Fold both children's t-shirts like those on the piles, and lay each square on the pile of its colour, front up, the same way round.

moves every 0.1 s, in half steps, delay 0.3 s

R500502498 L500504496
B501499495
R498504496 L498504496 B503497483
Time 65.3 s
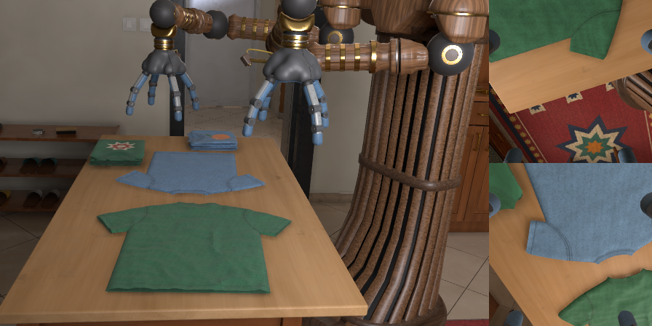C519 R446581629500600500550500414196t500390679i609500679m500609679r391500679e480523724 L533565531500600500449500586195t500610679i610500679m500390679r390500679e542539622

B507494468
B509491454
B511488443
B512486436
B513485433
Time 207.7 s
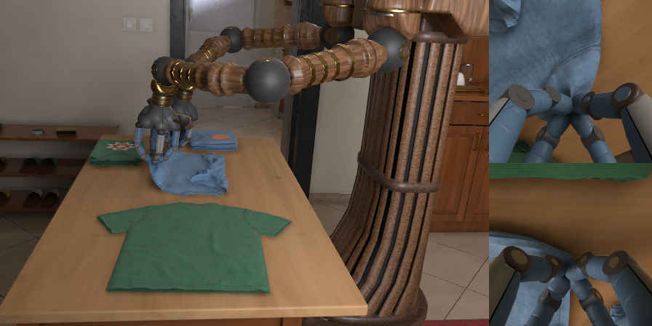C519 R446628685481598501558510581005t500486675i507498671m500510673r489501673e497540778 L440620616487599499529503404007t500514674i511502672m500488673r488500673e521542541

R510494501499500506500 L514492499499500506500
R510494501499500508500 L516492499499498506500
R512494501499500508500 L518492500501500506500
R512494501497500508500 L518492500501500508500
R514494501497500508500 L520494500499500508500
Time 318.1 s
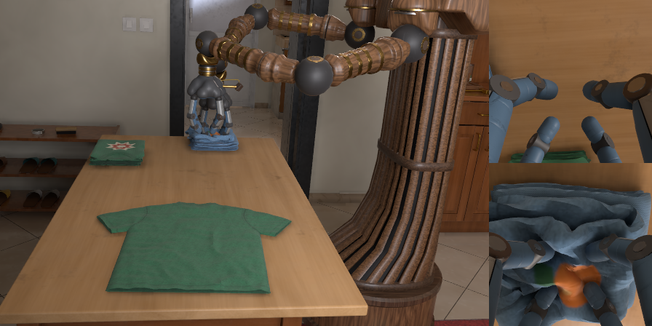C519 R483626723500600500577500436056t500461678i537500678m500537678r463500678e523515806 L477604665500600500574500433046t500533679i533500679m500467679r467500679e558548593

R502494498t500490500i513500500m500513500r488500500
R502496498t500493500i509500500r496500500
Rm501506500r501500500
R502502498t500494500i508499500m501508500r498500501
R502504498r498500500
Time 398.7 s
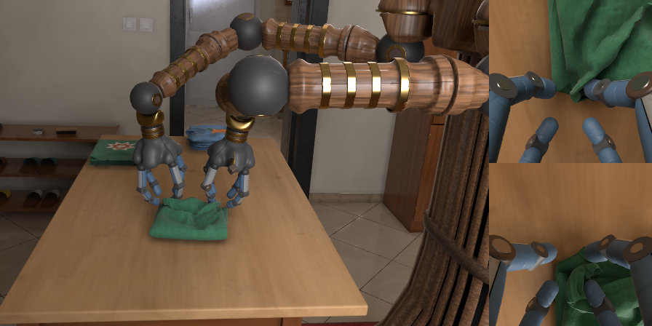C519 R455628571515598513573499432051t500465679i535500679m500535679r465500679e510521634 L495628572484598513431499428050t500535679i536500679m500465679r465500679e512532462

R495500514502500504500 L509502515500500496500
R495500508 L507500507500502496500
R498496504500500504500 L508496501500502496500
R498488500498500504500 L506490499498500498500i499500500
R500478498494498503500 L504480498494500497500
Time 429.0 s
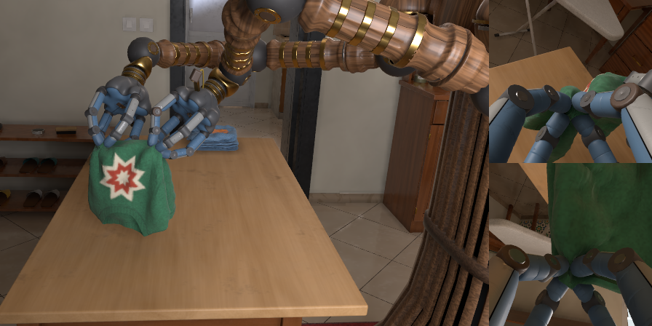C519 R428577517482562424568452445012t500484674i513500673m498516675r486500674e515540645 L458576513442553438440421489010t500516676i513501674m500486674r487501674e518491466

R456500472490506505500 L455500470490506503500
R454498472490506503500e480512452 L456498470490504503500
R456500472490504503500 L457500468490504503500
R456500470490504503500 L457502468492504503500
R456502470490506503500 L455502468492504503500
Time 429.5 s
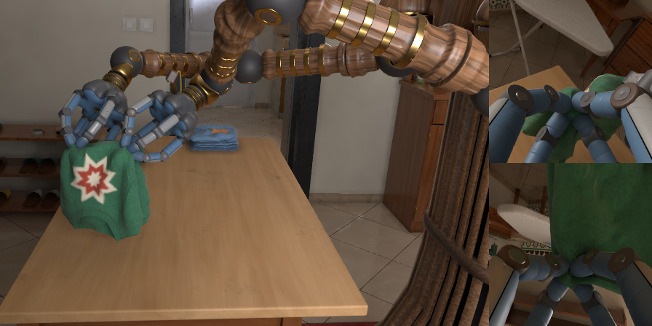C519 R415576509478553418567448448012t500484674i513500673m498516675r486500674e512547635 L445575505438545435442419499010t500516676i513501674m500486674r487501674e518492465

R455500470492506503500 L455500468492506503500e493522483
R458500472492504503500 L458502470492506503500e492530479
R478500480 L476502480
R495502493
hold
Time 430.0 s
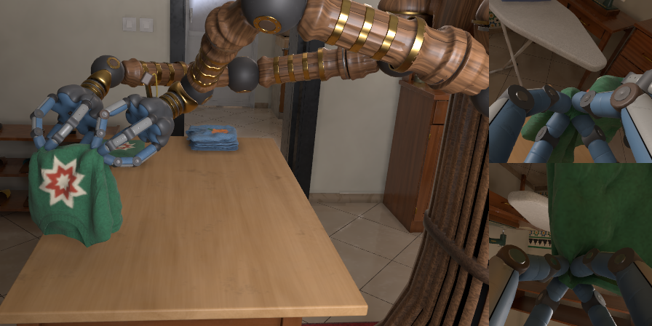C519 R401576501474545415567444450012t500484674i513500673m498516675r486500674e507552621 L431575496436538434443418509010t500516676i513501674m500486674r487501674e517495463

hold
R504500498500502500500
hold
hold
R502500498
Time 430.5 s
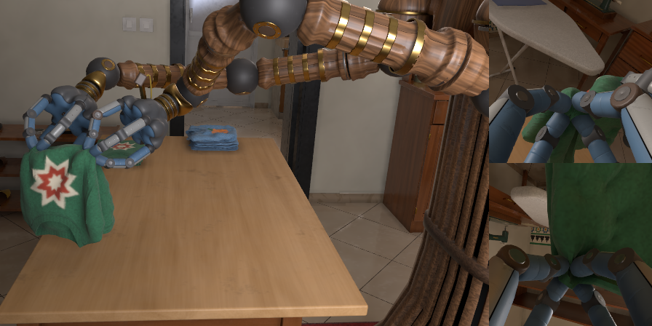C519 R399576500473544414567444451012t500484674i513500673m498516675r486500674e507552617 L429575495435536434444418510010t500516676i513501674m500486674r487501674e516497461

hold
hold
hold
hold
hold
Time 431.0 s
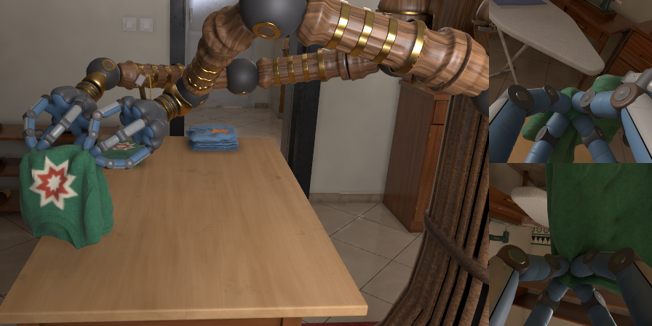C519 R399576500473544414566444450012t500484674i513500673m498516675r486500674e507552617 L429575495435537434444418510010t500516676i513501674m500486674r487501674e516497461

hold
hold
hold
hold
hold
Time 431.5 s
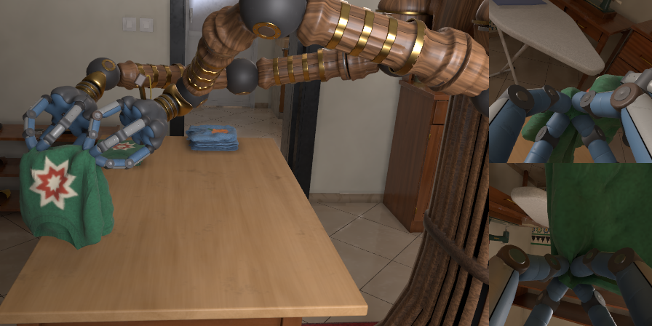C519 R399576500473544414566444450012t500484674i513500673m498516675r486500674e507552617 L429575495435537434444418510010t500516676i513501674m500486674r487501674e516497461

hold
hold
hold
hold
hold
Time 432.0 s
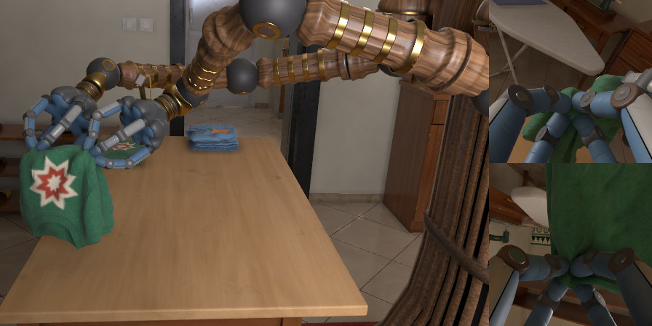C519 R399576500473544414566444450012t500484674i513500673m498516675r486500674e507552617 L429575495435537434444418510010t500516676i513501674m500486674r487501674e516497461

hold
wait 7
B500496501
B499490502
B498484504
B497479504
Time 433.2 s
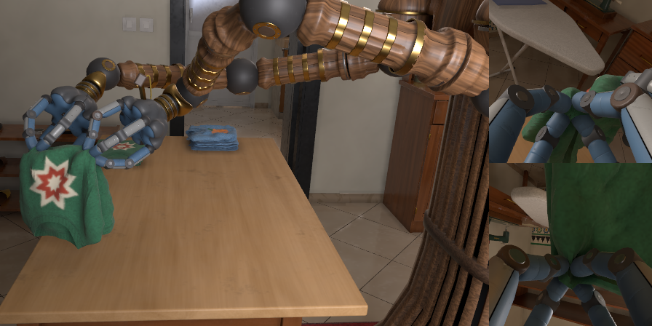C519 R399576500473544414566444450012t500484674i513500673m498516675r486500674e507552617 L429575495435537434444418510010t500516676i513501674m500486674r487501674e516497461

B497474505
B496470506
B496465507
B496461508
B495457510
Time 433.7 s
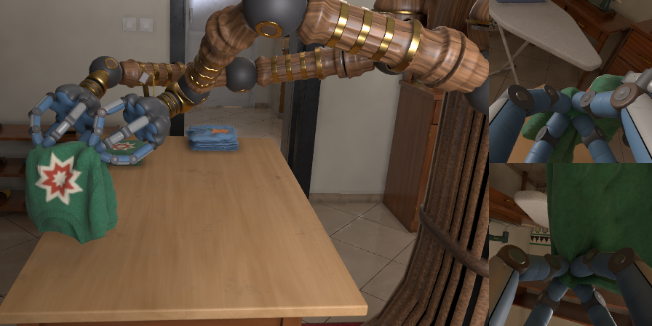C519 R400576507474544414567444451012t500484674i513500673m498516675r486500674e506552625 L430575503436537433444418509010t500516676i513501674m500486674r487501674e517497469

B494453510
B494449510
B494446511
B494443512
B493440513
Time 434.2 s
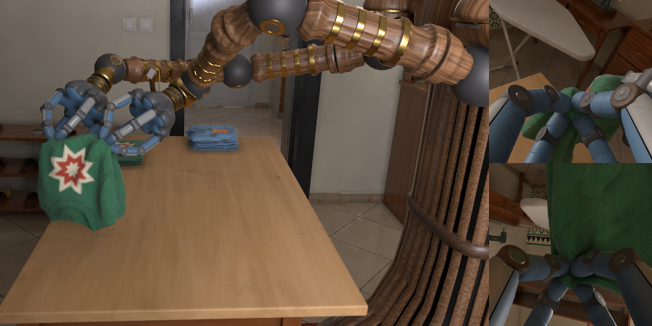C519 R402576522477544413569444454012t500484674i513500673m498516675r486500674e503552643 L432575519438537431443418507010t500516676i513501674m500486674r487501674e520497488

B493438513
B493436513
B493435513
B493434514
B493433514
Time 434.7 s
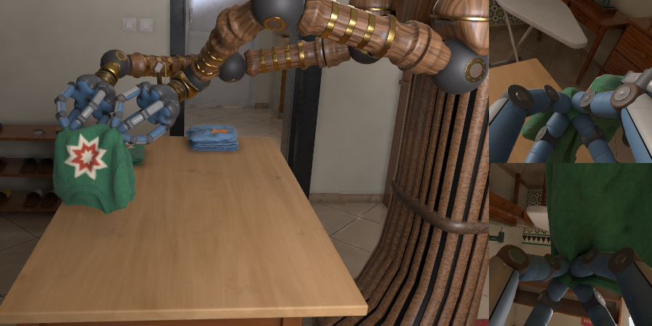C519 R402576544482544412571444457012t500485674i513500673m498516675r486500674e498552669 L432575543441537428443418504010t500516676i513501674m500486674r487501674e522497515

B493432514
B492433514
B492434514
B493434514
B493435514
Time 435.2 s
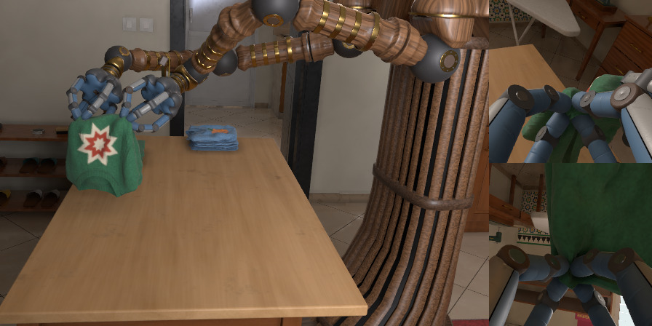C519 R402576569486544411573444461012t500485674i513500673m498516675r486500674e491552698 L432575569445537425443418501010t500516676i513501674m500486674r487501674e523497546

B493438513
B493440512
B493442511
B493445511
R496512480 B495449512
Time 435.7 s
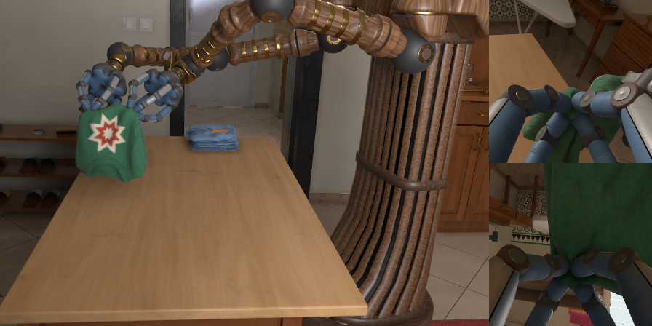C519 R401575594491543410575444466012t500485674i513500673m498516675r486500674e482552726 L431574595449536422443418499010t500516676i513501674m500486674r487501674e523498576

B496453511
B496457510
B495461509
B495464507
B495468505
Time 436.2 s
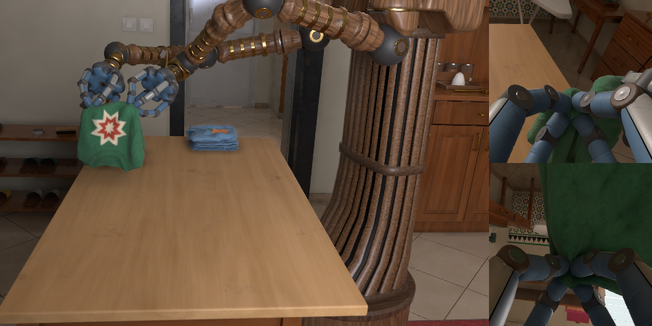C519 R397577611495544410576443469012t500485674i513500673m498516675r486500674e473551746 L427576614453537420443418496010t500516676i513501674m500486674r487501674e523496597

B497472505
B498478505
B498483504
B499489502
B499494502
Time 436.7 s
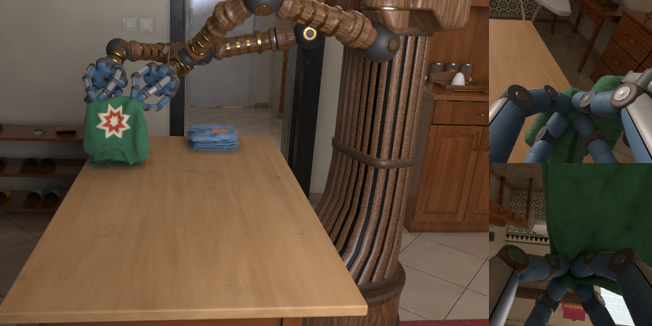C519 R396576624497544410577444470012t500485674i513500673m498516675r486500674e468550762 L426575628455537418443418495010t500516676i513501674m500486674r487501674e522496613

hold
hold
hold
hold
hold
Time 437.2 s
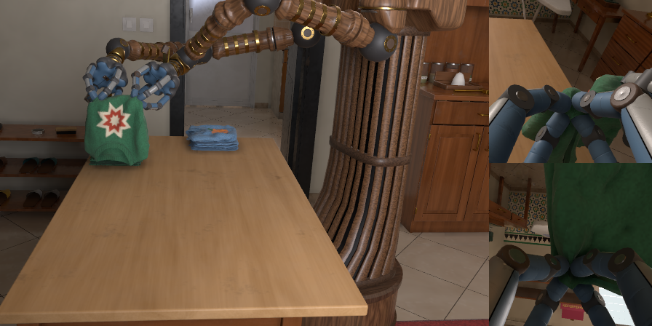C519 R396576626498544410577444471012t500485674i513500673m498516675r486500674e466550765 L426575630456537418443418494010t500516676i513501674m500486674r487501674e522496617

R504498500 L504500500
hold
R504500498
hold
hold
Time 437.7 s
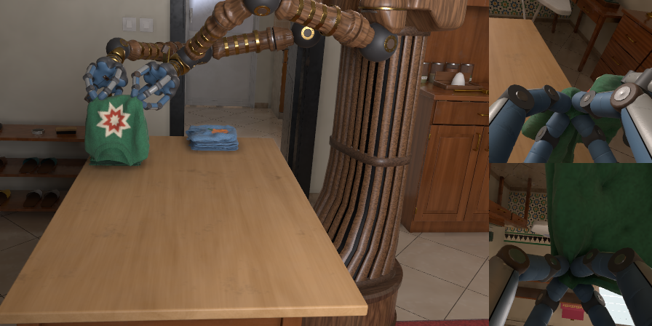C519 R396576627498544410577444471012t500485674i513500673m498516675r486500674e466550766 L426575630456537418443418494010t500516676i513501674m500486674r487501674e521496617

L504500498
hold
hold
hold
hold
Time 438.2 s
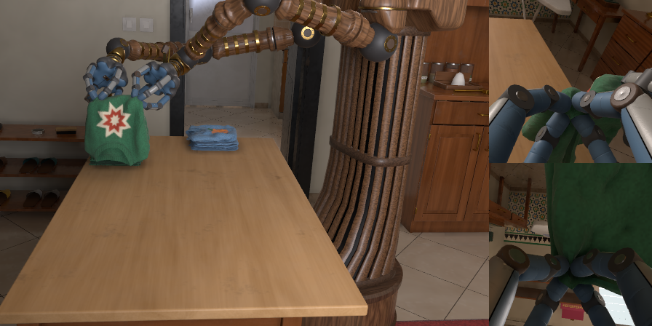C519 R396576627498544410577444471012t500485674i513500673m498516675r486500674e466550766 L426575630456537418443418494010t500516676i513501674m500486674r487501674e521496617

hold
hold
hold
hold
hold
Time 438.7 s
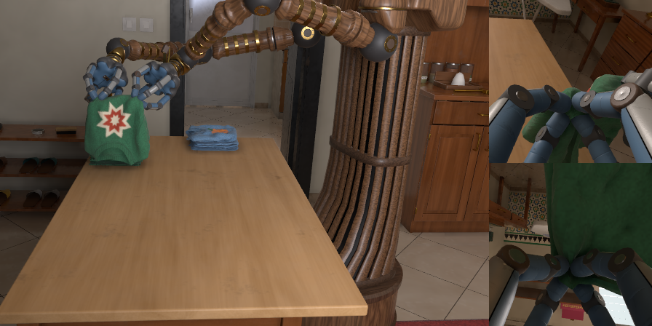C519 R396576627498544410577444471012t500485674i513500673m498516675r486500674e466550766 L426575630456537418443418494010t500516676i513501674m500486674r487501674e521496617

hold
hold
hold
hold
hold
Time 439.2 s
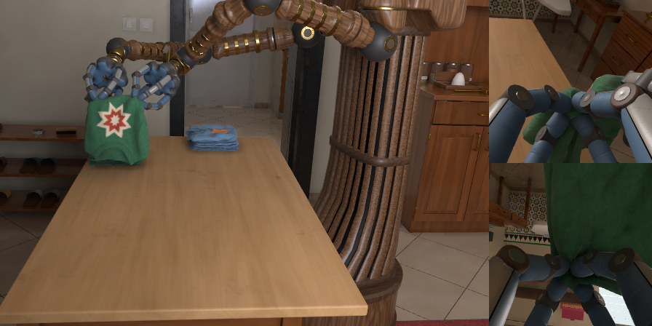C519 R396576627498544410577444471012t500485674i513500673m498516675r486500674e466550766 L426575630456537418443418494010t500516676i513501674m500486674r487501674e521496617

hold
hold
hold
hold
hold
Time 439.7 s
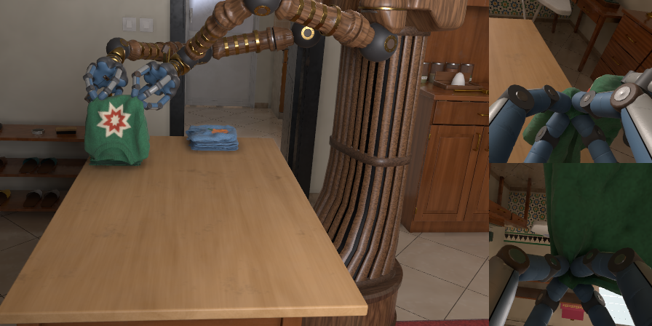C519 R396576627498544410577444471012t500485674i513500673m498516675r486500674e466550766 L426575630456537418443418494010t500516676i513501674m500486674r487501674e521496617

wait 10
R498502498498500500500 L496502498498500500500
R492502499 L490502499
R490506499496500500500 L490506501498500500500
R490504501 L492508501496500500500
R492508503498502502500 L492510501
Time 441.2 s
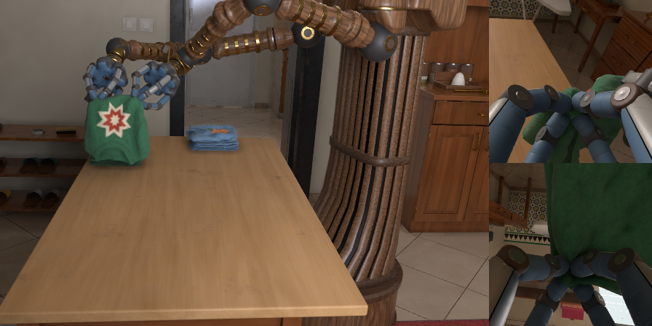C519 R396576626498543410577443471012t500485674i513500673m498516675r486500674e466551765 L426575630456536418443418495010t500516676i513501674m500486674r487501674e521496618

R494508503498502502500 L492510501
R494510503 L494512503
R493508505498500500500 L495512506
R495512508 L495514508
R497516510 L495516510498502500500
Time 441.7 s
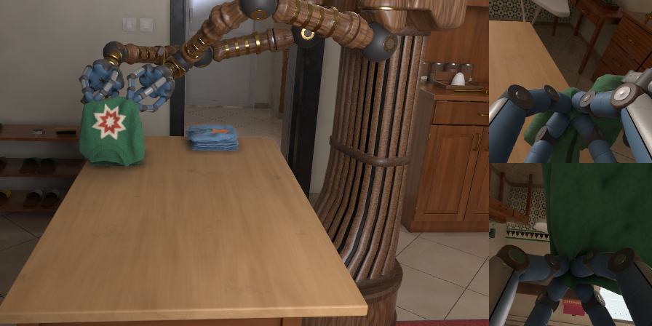C519 R392578627498541409577443472012t500485674i513500673m498516675r486500674e467553764 L422577631456535417443418496010t500516676i513501674m500486674r487501674e519499621

R497518512 L497520512
R497520516 L497522514
R498522518 L498524518
R498522518 L498524518
R500522518e504516522 L500522518
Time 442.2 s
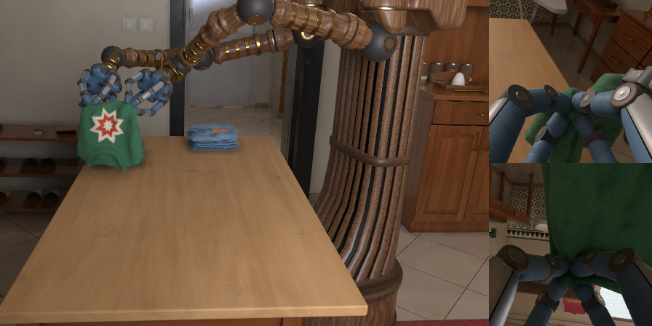C519 R390581630498540408577442473012t500485674i513500673m498516675r486500674e468556764 L420581634456534417442418497010t500516676i513501674m500486674r487501674e517503624

R500522518 L500520518
R500518520 L500520520e478530562
R500520522 L500520520
R500520524 L500520524
R502520522 L502522524
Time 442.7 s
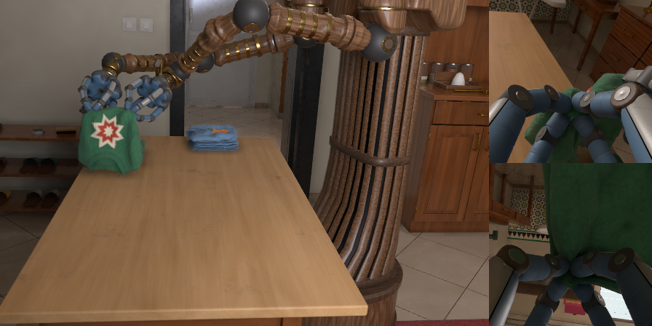C519 R389588635498540408577442473012t500485674i513500673m498516675r486500674e468560768 L419588639456534417442418497010t500516676i513501674m500486674r487501674e514509628

R502520524 L500520524
R500520526 L500520526
R499518528502500500500 L500518526502500502500
R499518528 L499518528
R499518530502500500500 L501520530502500500500
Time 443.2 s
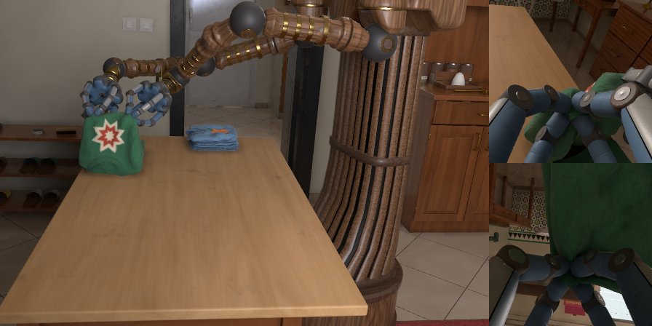C519 R388593642498540408577442473012t500485674i513500673m498516675r486500674e470564772 L418593646456534417442418497010t500516676i513501674m500486674r487501674e512514635

R499520530502500500500e506508525 L499520528502500500500
R499518528504500500500e506506523 L499520528502500500500
R499518528e506512519 L499520528504500500500
R499520530504500500500 L499520528
R499520530 L499520530504502500500
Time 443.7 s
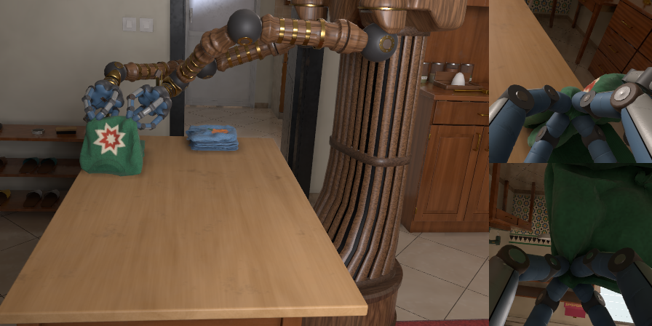C519 R387599650498541409577443472012t500485674i513500673m498516675r486500674e471566778 L417599654456535417443418496010t500516676i513501674m500486674r487501674e510519641

R499518530504500500500 L501520530
R499518530504500500500 L501518528504500502500e494532572
R501518528504500500500 L499518528504500502500
R501518528506500501500 L499518528504500500500
R500518526 L502518526504500500500
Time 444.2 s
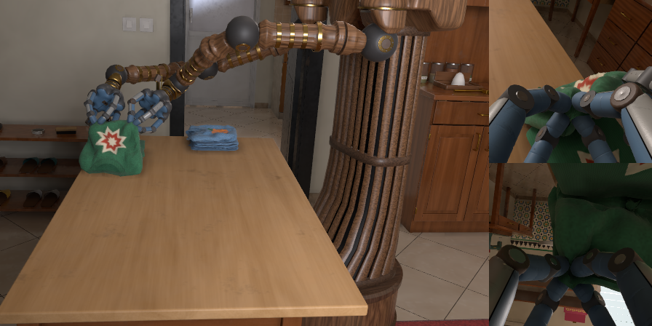C519 R386604659497544410577444470012t500485674i513500673m498516675r486500674e472568783 L416604663456538419443418493010t500516676i513501674m500486674r487501674e509525647

R500516524504500502500 L502518524504500500500
R500516524506500503500 L500516524506502501500
R500514524506500501500e501498512 L500516524506502501500
R500514524506500501500 L500514522504500502500
R500514522506500501500 L502516522504500502500
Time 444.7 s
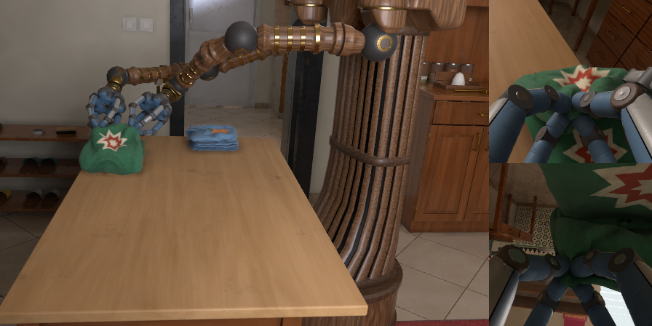C519 R385609667497547412578446468012t500485674i513500673m498516675r486500674e473570787 L415609671456540420443418490010t500516676i513501674m500486674r487501674e508529654

R502514522 L502514522506500501500
R500512520504500500500 L500512520506500501500
R501508512504500500500 L503508512
hold
hold
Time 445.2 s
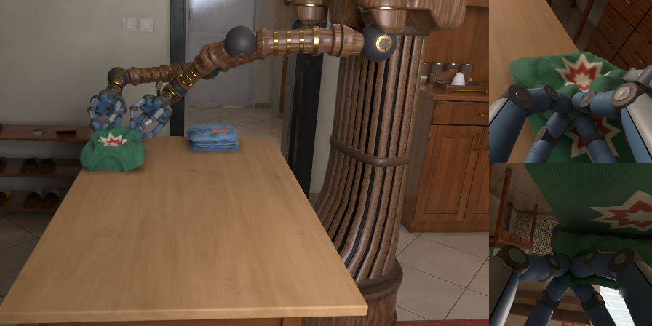C519 R384614674497551414578447466012t500485674i513500673m498516675r486500674e473569791 L414614678455543422444418486010t500516676i513501674m500486674r487501674e508532659

hold
hold
hold
hold
hold
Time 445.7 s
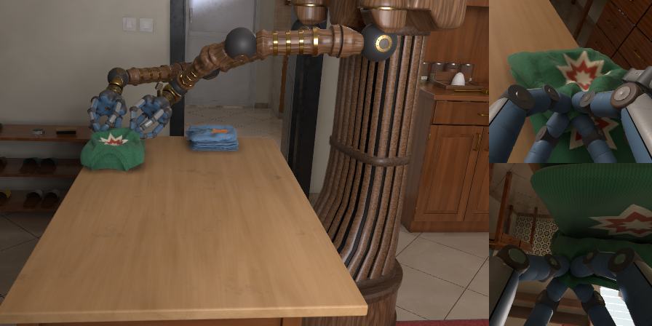C519 R384615676497552415578448465012t500485674i513500673m498516675r486500674e473569791 L414615679455544422444418486010t500516676i513501674m500486674r487501674e508533660

R503500506502500500500 L503502506502500500500
R503502514504500500500 L503504514504500500500
R502504518504500502500 L502504518504502500500
R502506518504500502500 L503506516504502500500
R501506516506500501500 L503506516504500502500
R501506516506500501500 L503506514504500502500
R503506514506500501500 L503508514506500501500
R503508514506500501500e499496506 L503508514506500501500
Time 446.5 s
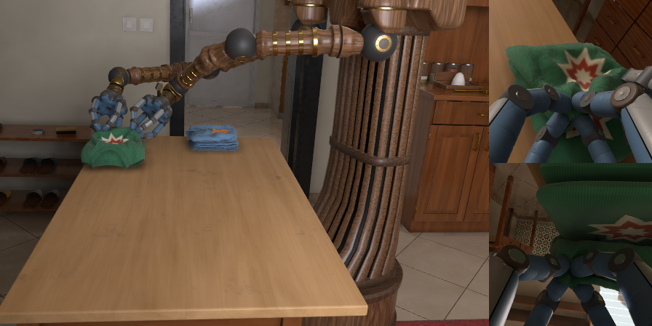C519 R383616679496554416578449464012t500485674i513500673m498516675r486500674e474569794 L413616683455546424444419484010t500516676i513501674m500486674r487501674e508534662

R503508512506500501500 L505508512506502501500e505522559
R501508514506500501500 L505510512506502501500e505524559
R503510514506500501500 L503510512506500503500e507528561
R503512512506500501500 L505512512506500501500
L503506506
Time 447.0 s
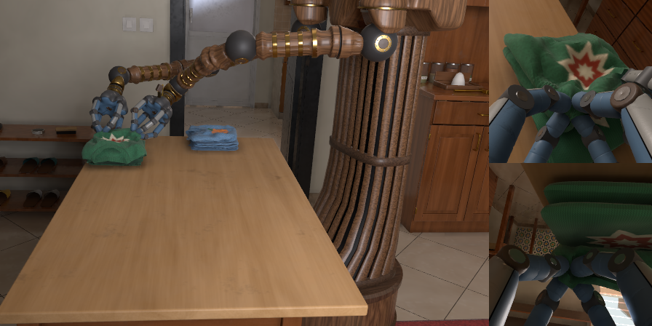C519 R383618684496558419579451462012t500485674i513500673m498516675r486500674e474567796 L413618688455549426445419480010t500516676i513501674m500486674r487501674e508535664

hold
L504500498
R502500500
hold
hold
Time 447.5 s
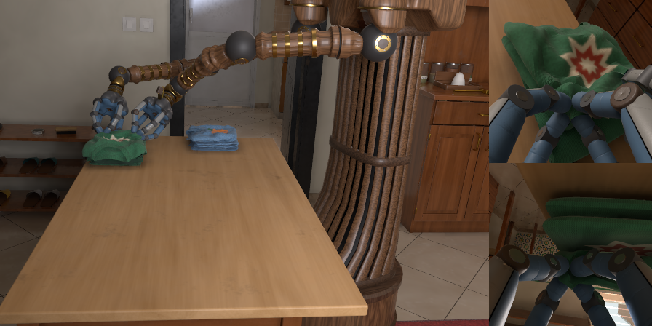C519 R383620686496561421579453460012t500485674i513500673m498516675r486500674e474567797 L413620690454552428445420477010t500516676i513501674m500486674r487501674e508536665

R504498498
L504498498
hold
hold
hold
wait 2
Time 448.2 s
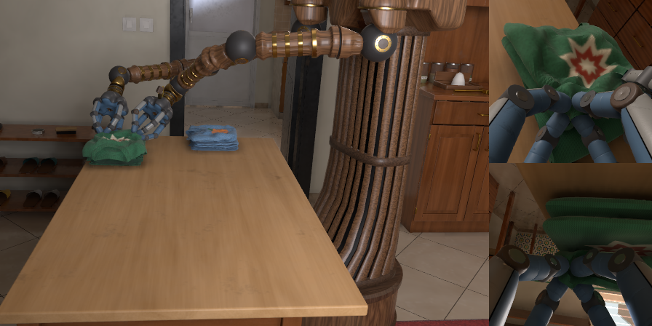C519 R383620686496561421579453460012t500485674i513500673m498516675r486500674e474567797 L413620690454552428445420477010t500516676i513501674m500486674r487501674e508536665

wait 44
R503500506502500500500 L505502507
R503500512 L505502512502500502500
R501500514504500502500 L505502514
R501500510 L505502510504500500500
R501500506504500500500 L505502509506500501500
R502500504506500501500t500513492r522500486 L504500504t500484490m500523485
R502498502506500501500t500507496i488500493m502485491r513500492 L506500503506500501500t500491494i487499491m500514491r514499491
R502498500506500501500t500495501i504500501m502502499r497500500 L506500501508500501500t500504500i504499500m499497500r496499500
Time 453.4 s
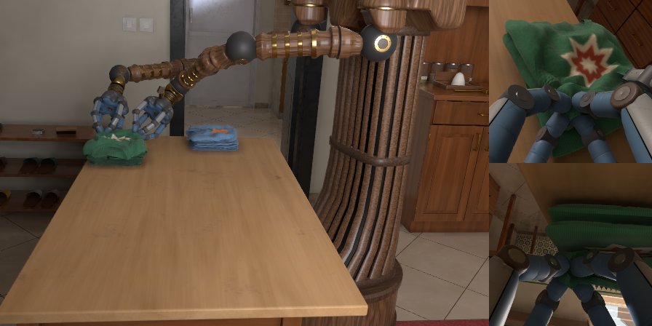C519 R383621690496562422579454459012t500485674i513500673m498516675r486500674e474566799 L413621693454553428445420476010t500516676i513501674m500486674r487501674e509537667

R500500498508500503500t500486504i516500505m502513503r485500504 L506500499508500501500t500513503i516499504m499485504r484499504
R500500498510500503500t500485504i518500505m502515504r483500505 L506500501508498501500t500515503i518499505m499482504r482499504
R502498498512500501500t500488503i517500504m502515504r485500504 L504498500510498501500t500512503i515499505m500485504r484499504
R502498498514500501500t500496501i507500502m501506502r494500502 L504498498512498501500t500504501i506500502r494500502
R502498498516500501500i501500500 L506500497516498499500m500498501
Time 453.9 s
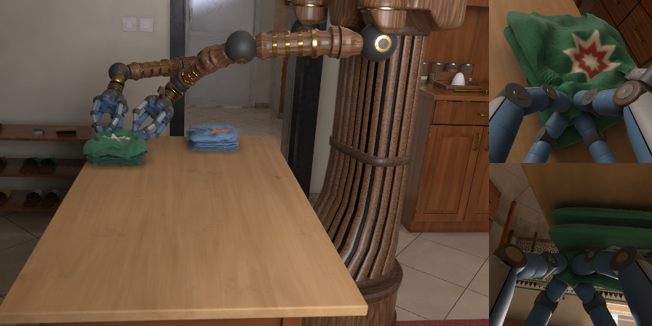C519 R382621690495566425579457457022t500478676i518500675m499520675r482500675e473564799 L414621695454556432446421471019t500521676i518501674m500482675r482501675e508536665

R502498498520502504500t500502500i498500500m500499500r501500500e489472491 L506502497520498498500t500499500r501500500
R500496496524502504500 L506500497524498498500m500501500
R498498498526500504500t500501500 L506500497526496498500
R498500498526500504500 L506500497526496498500e499508508
R498498498524502504500 L506500499524496498500
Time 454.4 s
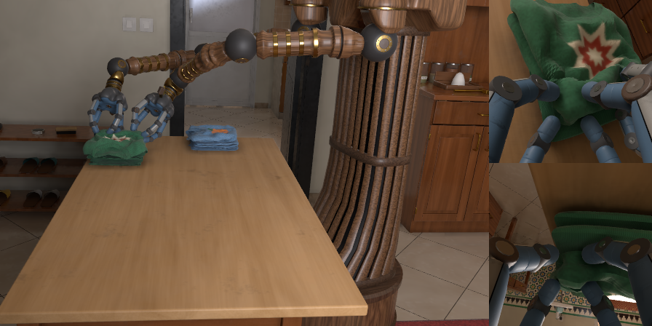C519 R381621691494576435580465451044t500468679i532500679m500532679r469500679e470556796 L414621695455565439446426460043t500531679i531500679m500468679r469500679e508534658

R502498498516500503500 L504498500516498497500
L504498498506500499500
hold
hold
hold
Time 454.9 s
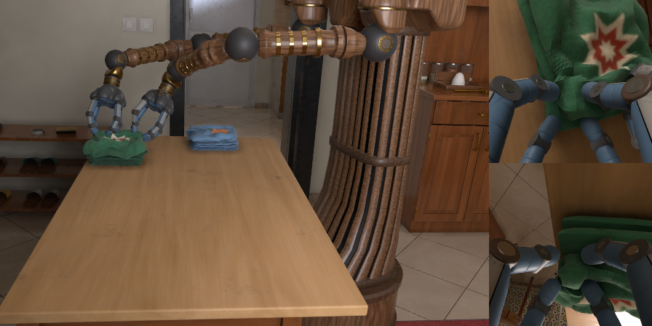C519 R380621691490587452581479445043t500469679i531500679m500531679r469500679e467546790 L415621695459578453447437443042t500531679i531500679m500469679r469500679e509533647

hold
R504498496 L502500496
R504498496 L502500496
L502500496
hold
